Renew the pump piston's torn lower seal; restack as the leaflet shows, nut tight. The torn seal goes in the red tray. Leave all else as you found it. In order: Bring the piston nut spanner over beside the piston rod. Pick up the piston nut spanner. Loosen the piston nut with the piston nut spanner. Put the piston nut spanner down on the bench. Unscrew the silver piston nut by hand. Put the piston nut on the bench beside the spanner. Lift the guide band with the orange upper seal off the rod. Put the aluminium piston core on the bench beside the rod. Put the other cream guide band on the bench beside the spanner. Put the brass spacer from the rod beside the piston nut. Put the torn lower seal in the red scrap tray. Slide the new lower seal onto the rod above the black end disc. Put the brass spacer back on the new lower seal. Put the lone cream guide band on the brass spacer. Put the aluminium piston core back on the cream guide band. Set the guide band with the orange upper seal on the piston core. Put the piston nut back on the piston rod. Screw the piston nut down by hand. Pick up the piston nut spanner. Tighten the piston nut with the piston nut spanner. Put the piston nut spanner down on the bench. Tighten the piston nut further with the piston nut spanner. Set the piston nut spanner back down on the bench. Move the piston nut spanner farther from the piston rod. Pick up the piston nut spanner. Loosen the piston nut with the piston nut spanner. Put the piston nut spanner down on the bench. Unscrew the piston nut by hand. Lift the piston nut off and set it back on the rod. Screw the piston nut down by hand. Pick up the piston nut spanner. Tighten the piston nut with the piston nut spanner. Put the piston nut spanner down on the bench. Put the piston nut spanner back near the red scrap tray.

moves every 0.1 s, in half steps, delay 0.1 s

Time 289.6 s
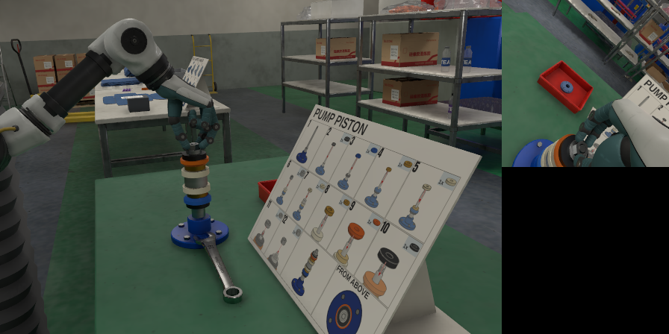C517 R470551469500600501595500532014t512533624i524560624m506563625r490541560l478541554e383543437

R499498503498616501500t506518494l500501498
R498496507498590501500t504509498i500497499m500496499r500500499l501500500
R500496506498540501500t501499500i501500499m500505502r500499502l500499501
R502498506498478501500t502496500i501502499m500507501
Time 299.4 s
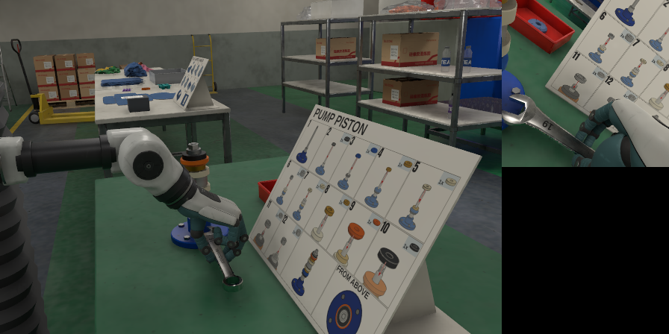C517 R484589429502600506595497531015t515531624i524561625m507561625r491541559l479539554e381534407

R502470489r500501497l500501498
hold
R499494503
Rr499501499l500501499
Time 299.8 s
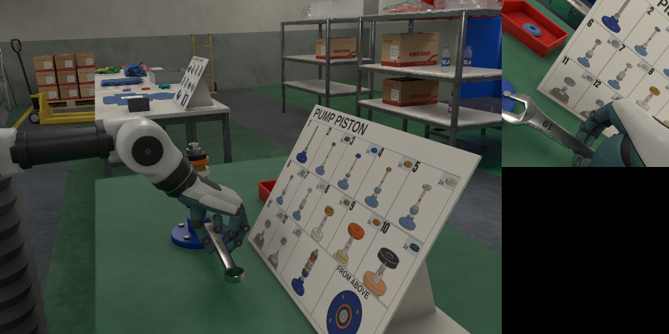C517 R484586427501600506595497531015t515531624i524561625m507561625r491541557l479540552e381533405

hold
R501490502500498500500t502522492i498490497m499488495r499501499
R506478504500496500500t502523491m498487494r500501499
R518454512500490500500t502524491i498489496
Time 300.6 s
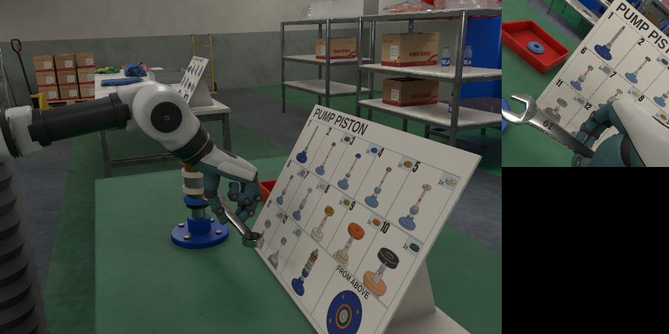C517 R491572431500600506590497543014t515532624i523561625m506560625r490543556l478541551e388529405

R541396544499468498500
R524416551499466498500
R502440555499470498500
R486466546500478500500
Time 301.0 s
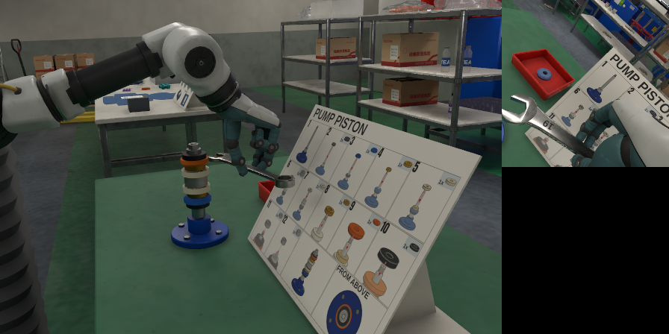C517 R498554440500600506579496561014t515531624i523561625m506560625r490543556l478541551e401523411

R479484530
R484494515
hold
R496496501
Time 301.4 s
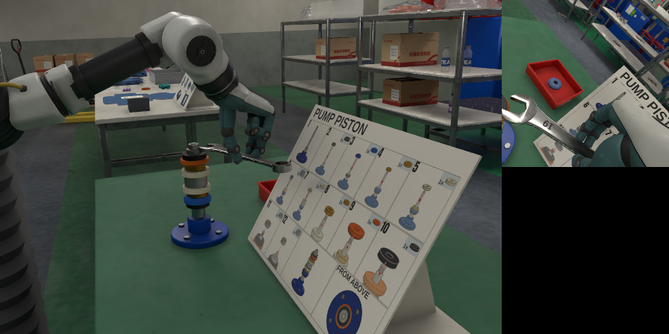C517 R496552445500600506575496567014t515531624i523561625m506560625r490543556l478541551e402524414

hold
hold
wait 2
R496494501
Rt501524491
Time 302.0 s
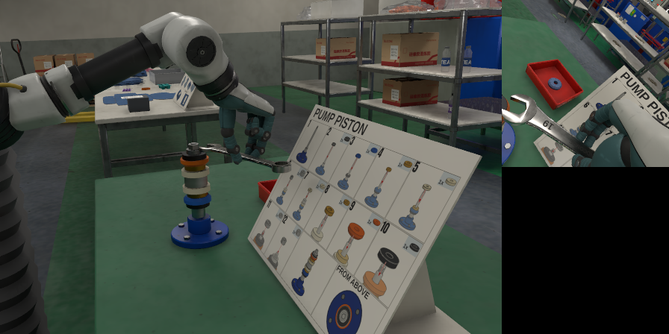C517 R496552445500600506575496566014t515531624i523561625m506560625r490543556l478541551e402524414

hold
hold
R494496502500498500500
R491494504503496501500
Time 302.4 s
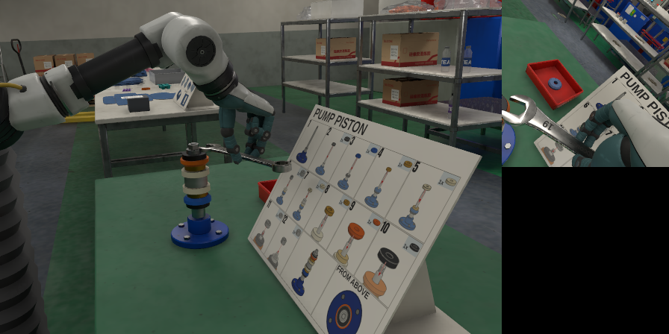C517 R495552445500600506575496567014t515531624i523561625m506560625r490543556l478541551e402524414

R491494506503496501500
R491494506503496501500
hold
hold
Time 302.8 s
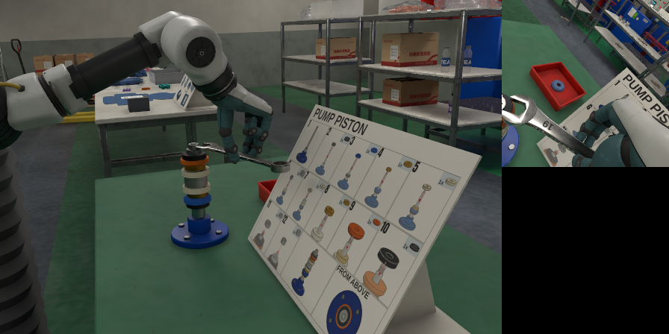C517 R494552446499600507573496569014t515531624i523561625m506560625r490543556l478541551e402523413

hold
hold
R496496501
R493496505499500503500
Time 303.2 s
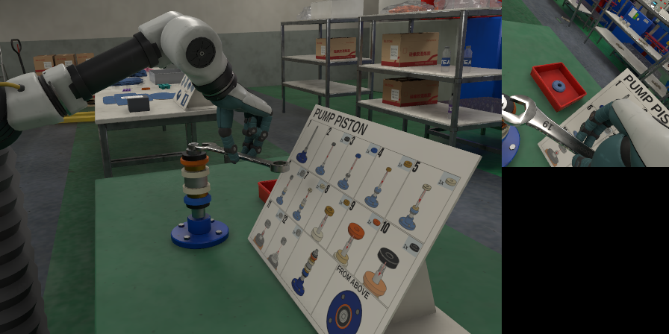C517 R494552446499600507573496569014t515531624i523561625m506560625r490543556l478541551e402523413

R490494508
R487494510
R483494511
R484496508t501524491i499490497
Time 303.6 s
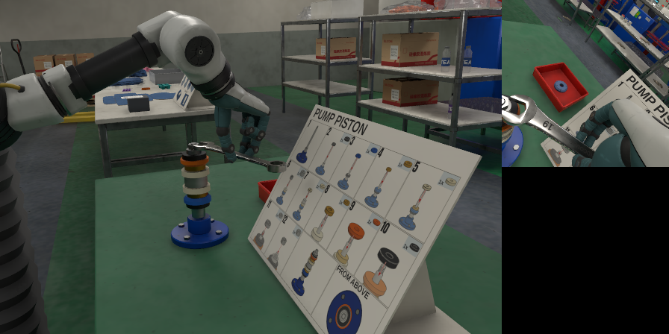C517 R493552447497600507573497569014t515531624i523561625m506560625r490543556l478541551e402524413

R487494510
hold
hold
R498496501
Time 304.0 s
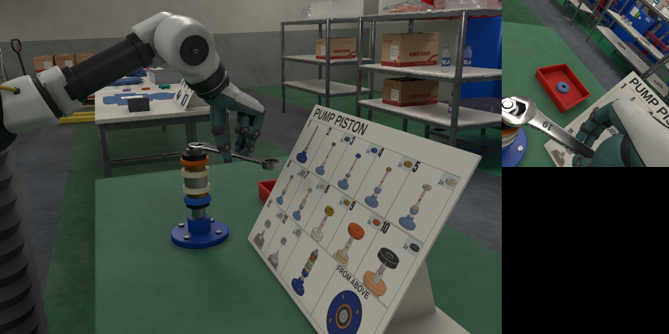C517 R491551448497600507573497569014t515532624i523561625m506560625r490543556l478541551e400525412

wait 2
R493496503t502527489i499488496m499485493
R487496505500502500500t502528488i499487495
R480498508502504499500
R476496505502508499500
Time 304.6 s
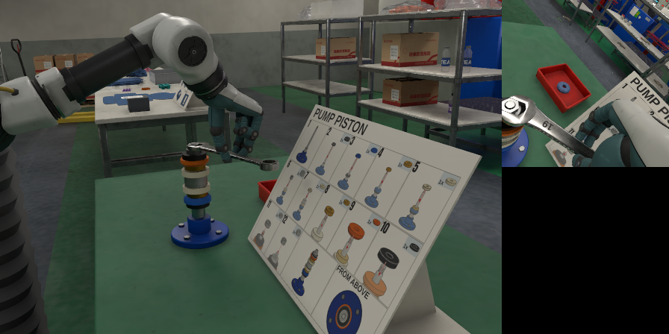C517 R490552449497600507573497568014t515532624i524561625m507560625r490543556l478541551e400525412

R467498493500524500500
R462496480498540501500
R453496478500554500500
R447494480500558500500
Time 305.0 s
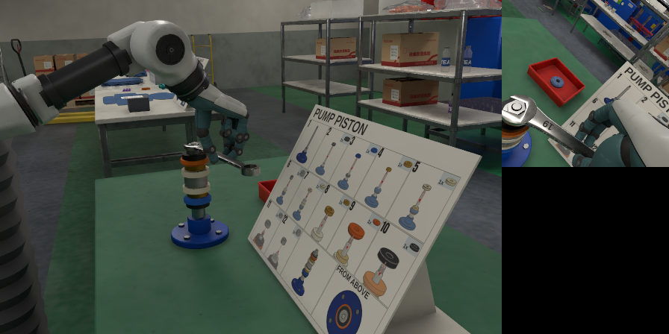C517 R484552446499600507585497553014t515532624i524561625m507560625r490543556l478541551e393527406

R442496484500560500500
R442494488500560500500
R443496497501556497500
R447496501501552497500
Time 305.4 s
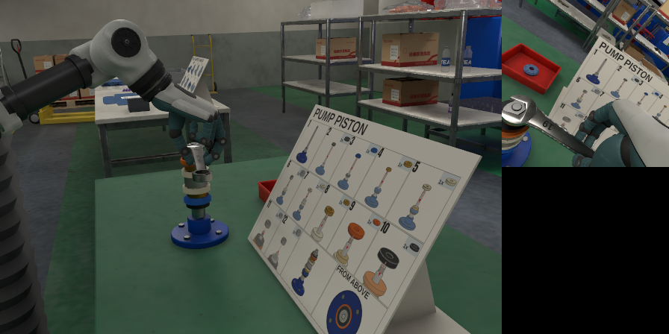C517 R474552443503600507599496516014t515532624i524561625m507560625r490543556l478541551e382529400

R452498504501548497500
R456496509499546498500
R461498511499540498500
R466498511499534498500
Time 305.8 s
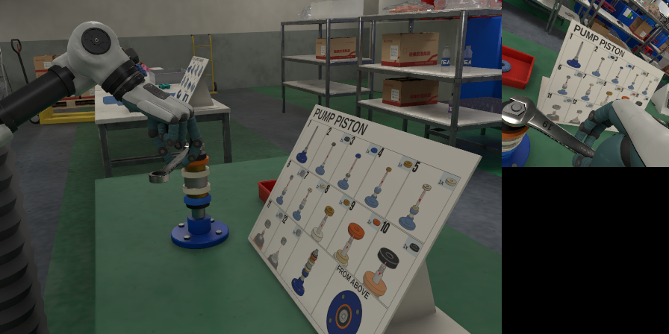C517 R466552443507600506598494484014t515532624i524561625m507561625r490543556l478541551e374538408

R468498512499530498500i497486495m499484492
R473496513498528501500
R477496513498522501500
R483496511500516500500
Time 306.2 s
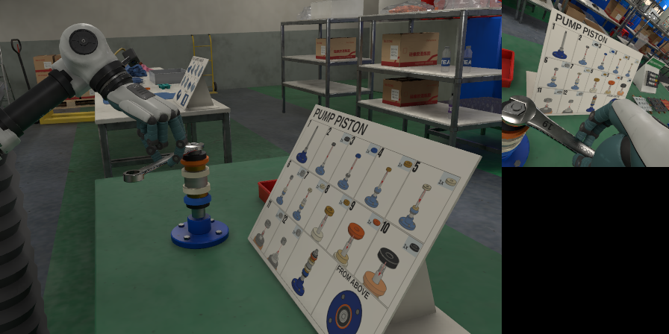C517 R461552444509599504593493464014t515532624i524562625m508561625r490543556l478541551e369545422

R488498509500510500500
hold
hold
hold
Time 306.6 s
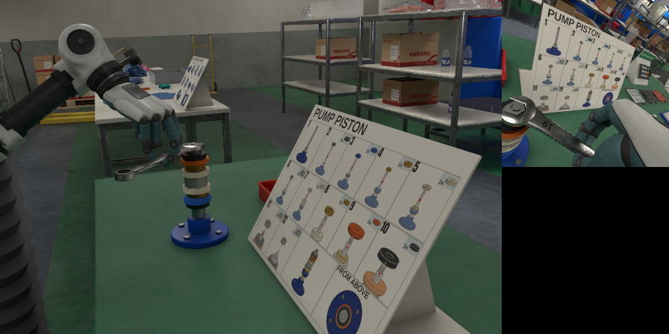C517 R459552445510599503591492458014t515532624i524562625m508561625r490543556l478541551e367547429

R496496506501502502500t503527489
R492496507501506504500
Rm498483491
hold
hold
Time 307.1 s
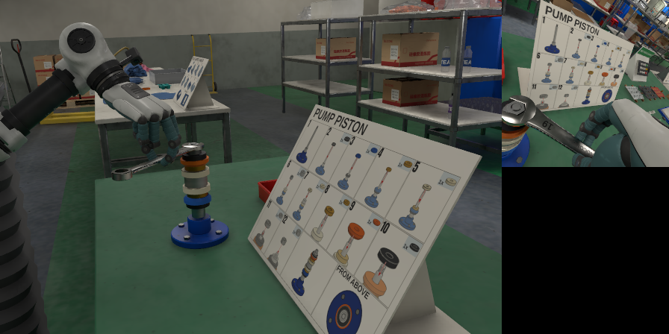C517 R458552445508600504589494456014t515532624i524562625m508561625r490543556l478541551e368547430

R491496510500508500500
R485496512500516500500
R485498512500514500500
hold
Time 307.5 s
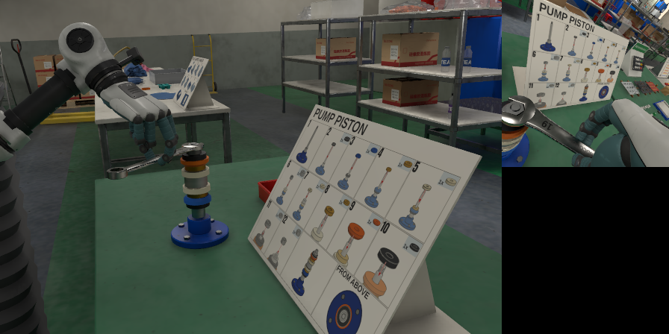C517 R457552446509600503586494450014t516532624i524561625m509561625r490543556l478541551e367548434

hold
hold
R495496509501506502500
R488496513500512500500
R480496521500524500500
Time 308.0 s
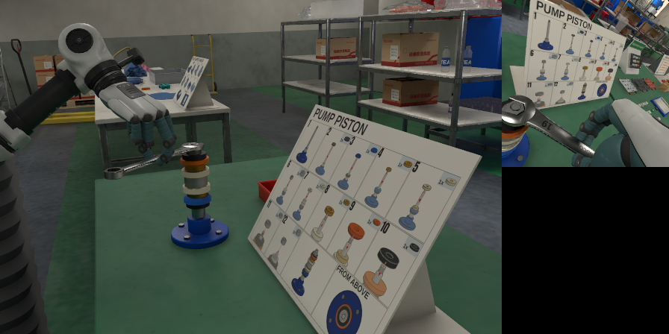C517 R456552446509600503585494448014t516532624i524561625m509561625r490543556l478541551e367549437

R475498525500530500500
R477498524500528500500
R482498520500520500500
R490496513501512502500
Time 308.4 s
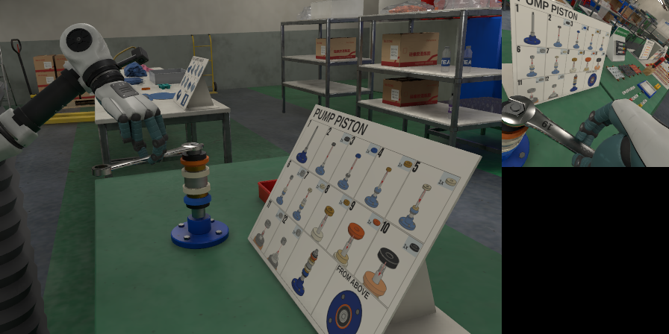C517 R452552449510600501575494434014t516532624i524561625m509561625r490543556l478541551e364550449

R497496508
hold
hold
hold
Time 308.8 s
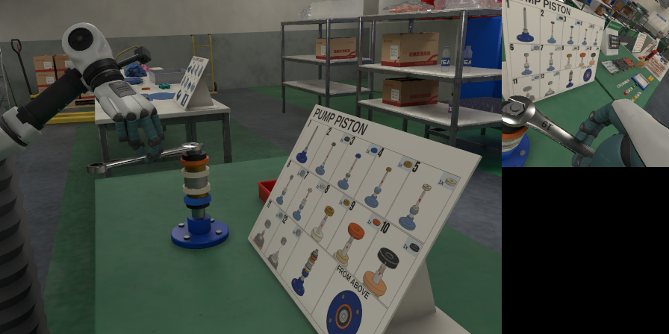C517 R451552450509600501571494430014t516532624i524561625m509560625r490543556l478541551e364549452

R494498511500508500500
R489498517500514500500
R489498517500514500500
hold
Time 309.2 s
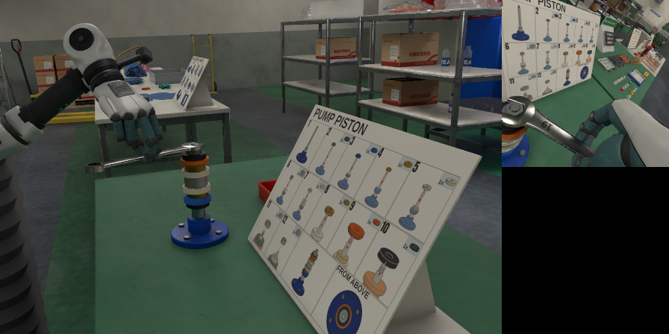C517 R450552451509600500566494425014t516532624i524561625m509561625r490543556l478541551e364549455

Rt503527489m496482491
hold
hold
R500496504501496502500
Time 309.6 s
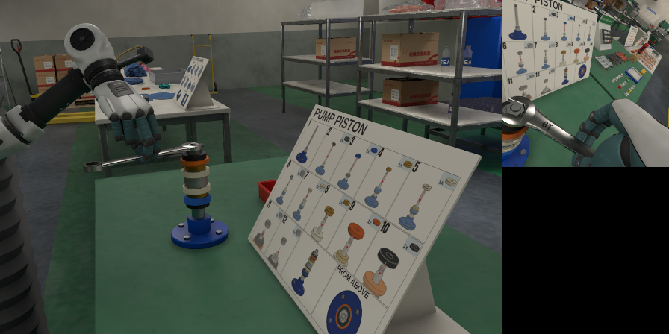C517 R450552451510600500565494424014t515532624i524561625m507561625r490543556l478541551e364549457

R501496502503494503500
R502496499503494503500
R501496497503496503500
R496496495
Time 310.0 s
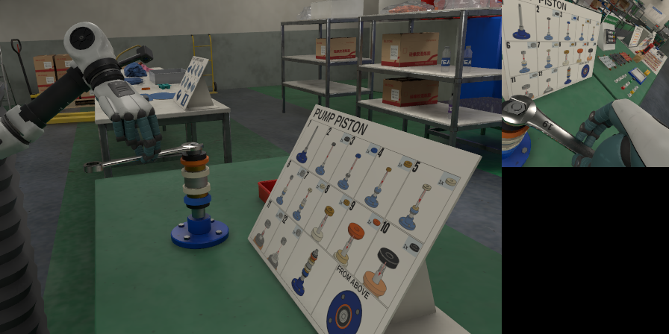C517 R450552451508600502567496426014t516532624i524561625m506560625r490543556l478541551e364549455

R493496492
R490496491
R491496493
hold
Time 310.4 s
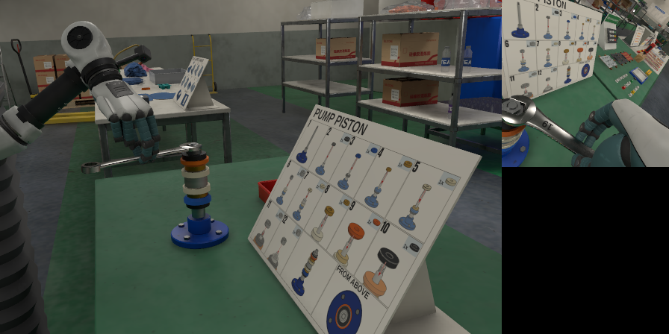C517 R450552450507600503568497427014t516532624i524561625m506560625r490543556l478541551e364549452

hold
R498496501
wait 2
R495496498t502526490i498488495m499485492
R491496493
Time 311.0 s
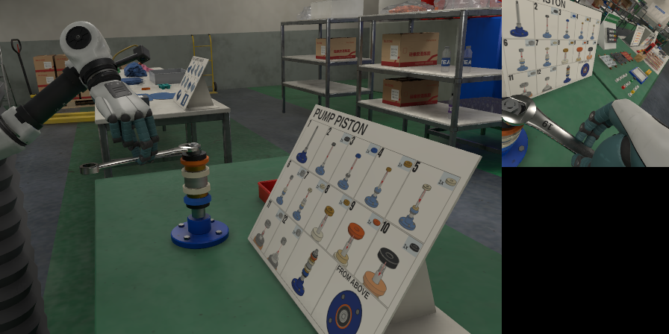C517 R449552449507600503568497427014t516532624i524561625m506560625r490543556l478541551e364549452

R482494481t502525491i498489496
R476492471t501524491m499486493
R478486466500498500500
R488480470500494500500i499490496
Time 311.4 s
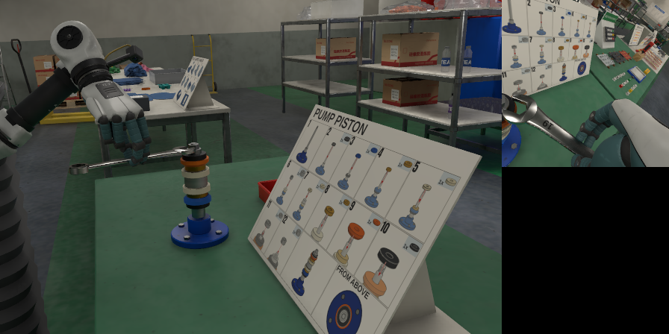C517 R445551444507600503568497427014t516531624i523561625m507559624r490543556l478541551e362550444

R521480472499478498500
R556486474499464498500
R580498469501450497500
R588508466504446499500
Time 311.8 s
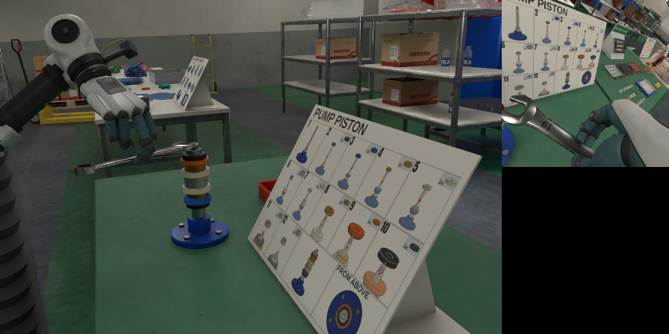C517 R452549439508600503579496439014t516531624i523561624m507559624r490543556l478541551e366548430

R584522461504444499500
R574538454506446498500
R566556455506444498500
R562570467506440498500
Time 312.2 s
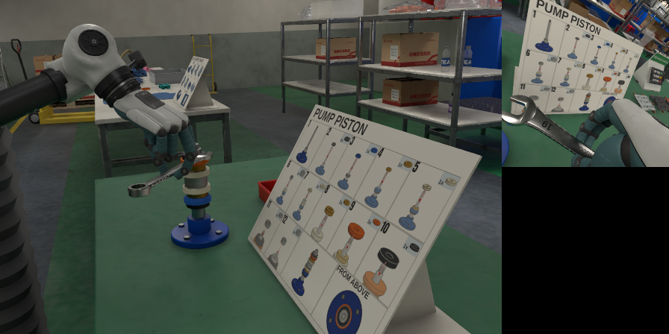C517 R469557429505599509597497477014t516531624i523561624m507559624r490543556l478541551e373525391

R563578484506436498500
R562578495506438498500
R561574502505440496500t501524491i499491497m498487494
R554572507503444497500
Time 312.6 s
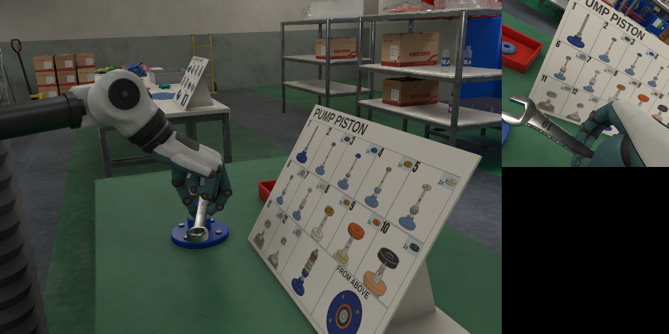C517 R479570427501599513599498513014t516531624i524561624m507559624r490543556l478541551e377524391

R543576511503454497500
R527574515502466499500
R512560515502480499500
R501534513
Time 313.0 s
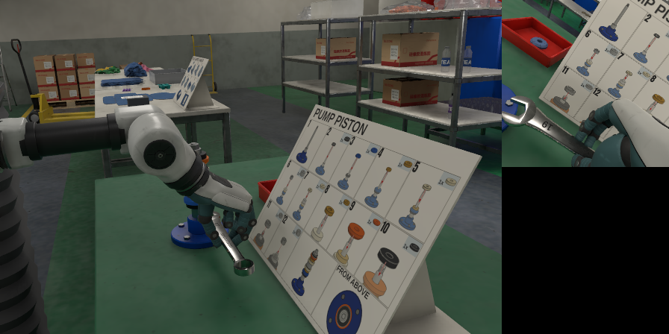C517 R487587429497599515591496542014t516531624i524561625m506559624r490543556l478541551e388530406

R497514508499498498500
hold
R496496501
hold
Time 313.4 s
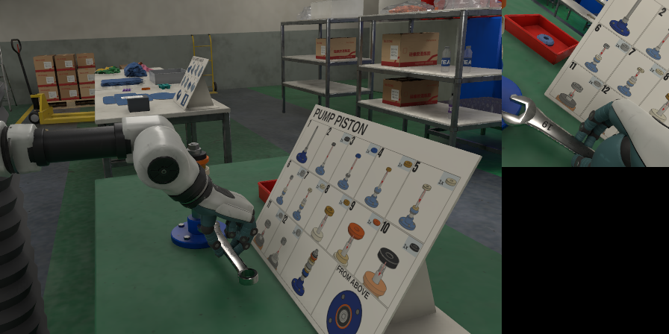C517 R487589430498599515590496543014t516531624i524561625m506559624r490543556l478541551e388531407

hold
R498502505
R496512512501500504500
R493526520502498506500
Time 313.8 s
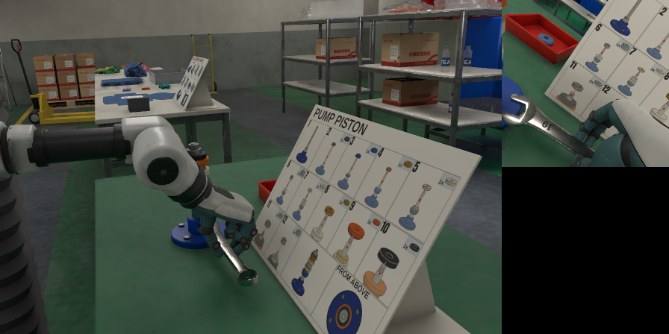C517 R487590430497599515590496542014t516531624i524561625m506559624r490543556l478541551e388531408

R492534523502498506500
R492532518
R495522510501500502500t500523492m499488495
R497508503t500511497i499496499m500494498
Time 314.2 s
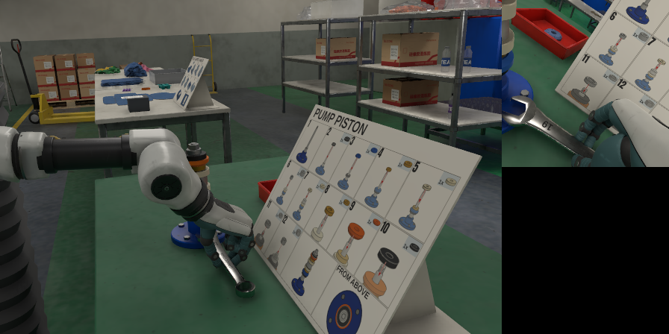C517 R486597434494599516590498543014t516531624i524561625m506559625r490543556l478541551e389533412

Rt500499500i500501500m501500500
Rt501498500i500503500m500502500
Rt501496500i500504500m500504500
Rt500493500i500508500m499509500r500499502l500499501
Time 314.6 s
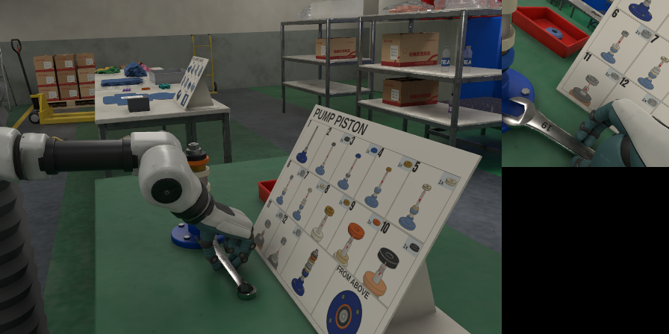C517 R486597434494599516590498543020t516528624i524564625m506562625r490543556l478541551e389533413

Rt500495500i500505501m500508500r500499503l500499503
Ri500503500m500505500r500500505l501497504
Ri500501500r500500505l501499505
Rr500499503
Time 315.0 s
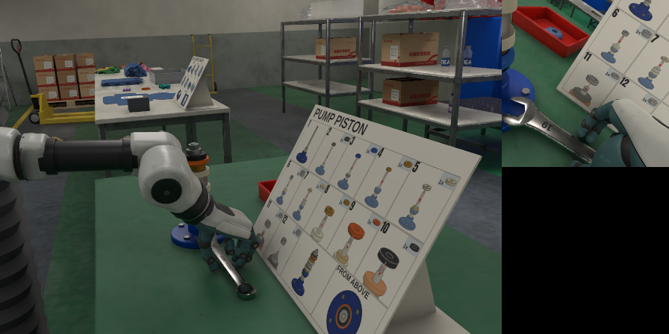C517 R486598434494599516590498543031t515523624i524569625m506570625r490542560l479539554e389533413

Rr500500502l500500502
Rt500501500r500500502l500500502
hold
Rr500500502l500500502
hold
R498488501r500499501
R498476501r500499501
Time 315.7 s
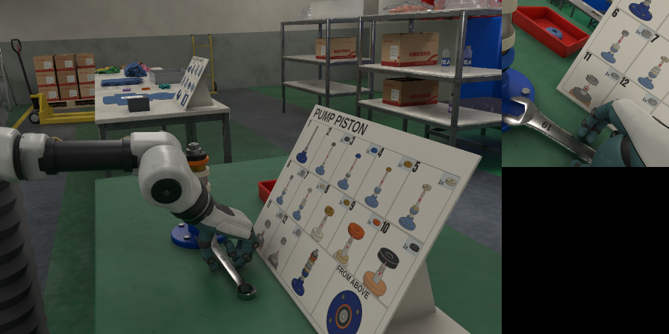C517 R486597434494599516590498543031t516524624i524570625m506570625r490542565l478539559e389533413

R496456501494504496500
R496444501488506492500t499499500i500501500m500501500
R496444501486508491500
R496458501488506492500
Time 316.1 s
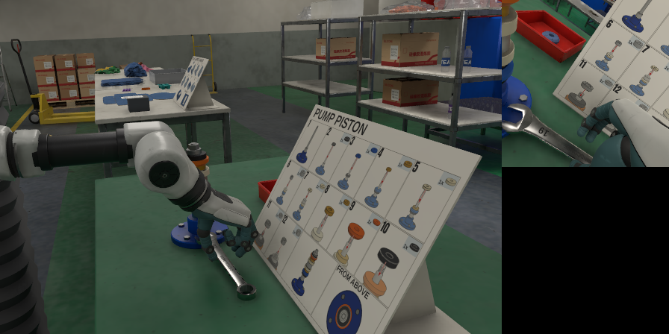C517 R486591434497599513591498541031t515524624i524570625m506570625r490541566l478539559e386533410

R496478501491504495500t500499500
R498490501
hold
hold
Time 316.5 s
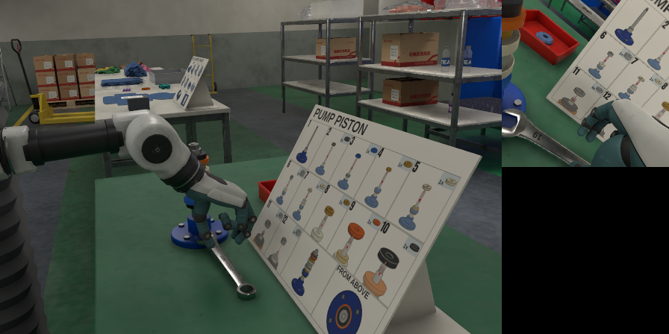C517 R485586433501600506592497539033t515523624i524571625m506571625r490541566l478539559e384534409

hold
R498498501t500501500m500499500
R498508501t500504500i500499500
R497520503500498500500t501508499i499497500m500497499r500500498l501500498
R497536503t500499500i500499500m500499500r500500501l501500500
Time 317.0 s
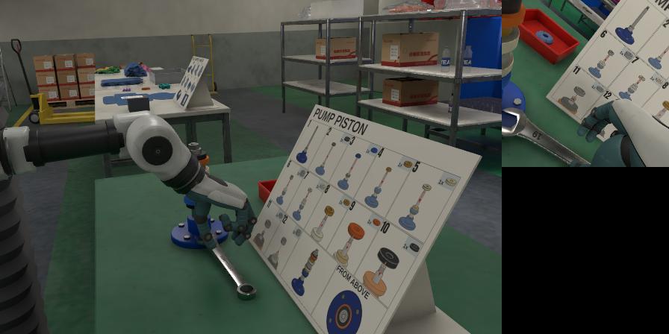C517 R486587433501600507592497539030t515525624i524570625m506570625r490541566l478539559e384534409

R497544503500496500500t500497500
R498544501i500501500r500500501l500500501
R498534501m500501500
R499520503
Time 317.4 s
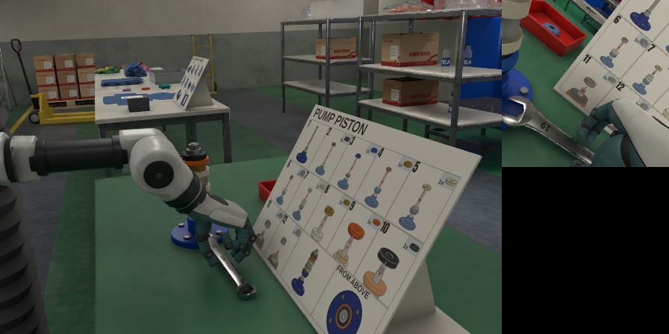C517 R485596433501600507591497541030t515524624i524569625m506569625r490540566l479539559e384536413

R497512503
hold
hold
R498496501
R498492501
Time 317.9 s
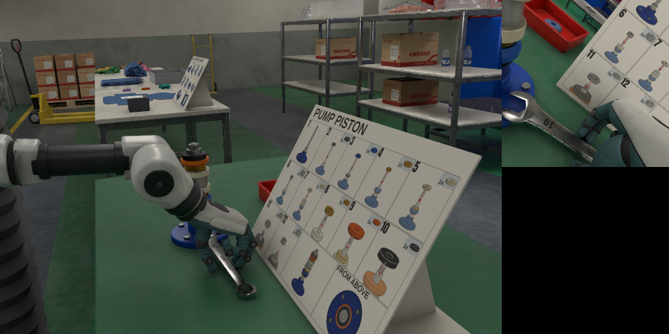C517 R485598433501600507591497541031t515524624i523570625m506570625r490540566l479539560e385536414

hold
hold
hold
Rt500504500i500496500m500496500
hold
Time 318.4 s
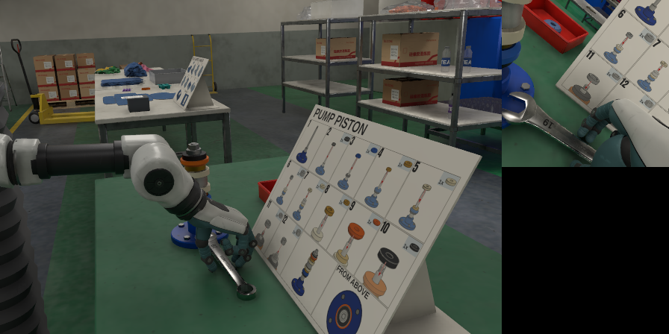C517 R485597433501600507591497541031t515524624i523569625m506570625r490540566l479539560e385536414

Rt500504500i500496500m500496500
Rt500504500i500496500m500496500
Ri500496500m500496500
Rt500503500i500496500m500496500
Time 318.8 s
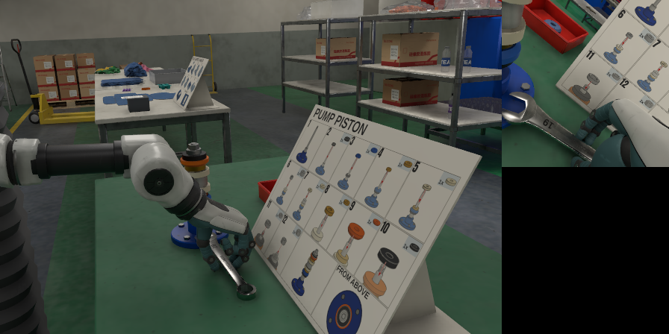C517 R485597433501600507591497541021t515529624i523565625m506565625r490540566l479539560e385536414

R498496501t500503500i500501500m500495500
Rt500499500m500498500
Rt500506498i500496499m500498499r500500499
Rt501514496i499492498m500495497r500500497l500500498
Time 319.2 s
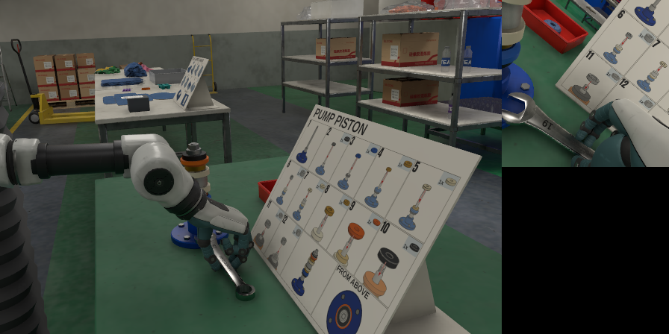C517 R485597433501600507591497541018t515529624i524564625m506562626r490540566l479539560e385536414

R498496501t502519494i499490497m499492496l501500497
R498490501r500500497
R500482500r500500497l501501497
R505462490r500500497
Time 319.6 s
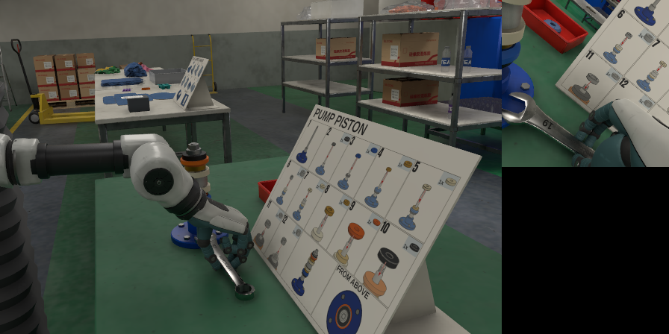C517 R485597433501600507591497541015t516532624i524562625m506561625r490540562l479539557e385536414

R509446479m500492497r500500497l500500498
R509440475r500500497l500500498
R507452480
R502470489r499501498l500501498
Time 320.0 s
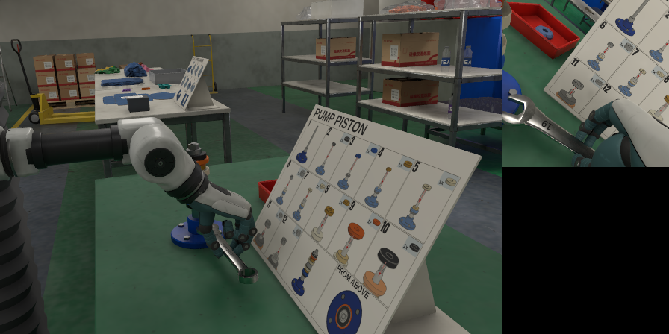C517 R487588429501600506591497541015t516532624i524562625m506561625r491540559l479540553e385533409

R500486496
R499494503
Rt501517495r500501499l500501499
hold
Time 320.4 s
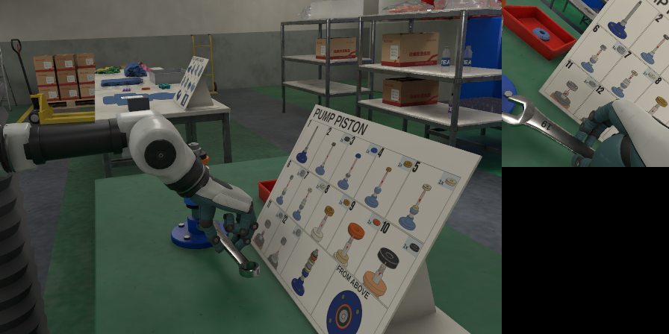C517 R487586428501600507591497541015t516532624i524562625m506561625r490541557l479541552e386531407

hold
R498484501t502520493i498490497m500491496r500501499
R497466499500502500500t502523491i498488496m500489495
R497436497500504500500r500501499
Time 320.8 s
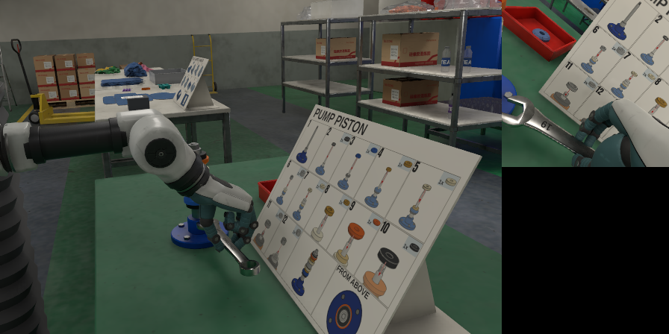C517 R488584428501600507591497540014t515532624i524561625m507561625r490542556l478541551e386531405

R496414495500508500500t502524491i498487496m499488495
R493392494500508500500
R492386497500510500500
R484390508503514501500
